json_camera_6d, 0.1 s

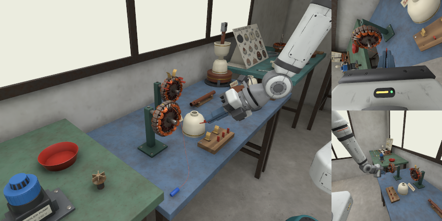R 148 28 711, -74 46 49, 67 43 61, 2. Base. Camera 1267, -2 -88 -47
{"arm": {"position": [0.148, 0.028, 0.711], "rotation": [-0.074, -0.777, 0.625, 0.665, 0.428, 0.612], "gripper": 0.002}, "base": [0.000, 0.000, 0.000]}

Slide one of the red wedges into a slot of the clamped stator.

{"arm": {"position": [0.127, 0.010, 0.700], "rotation": [0.135, -0.792, 0.595, 0.475, 0.579, 0.663], "gripper": 0.000}, "base": [0.000, 0.000, 0.000]}
